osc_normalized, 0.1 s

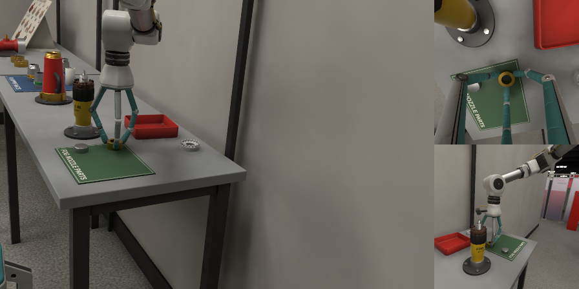R 424 -126 782, 0 0 -100, 77 -64 0, 35, tips 0 -24 199, 21 11 199, -21 13 200. Base. Camera 131 -1207 1189, 46 83 -33, 89 -45 10

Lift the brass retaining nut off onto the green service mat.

[0.000, 0.000, 0.000, 0.000, 0.000, 0.000, 0.56, 0.000, -0.014, 0.002, 0.006, 0.009, 0.002, -0.010, 0.009, 0.002, 0.000, 0.000, 0.000]
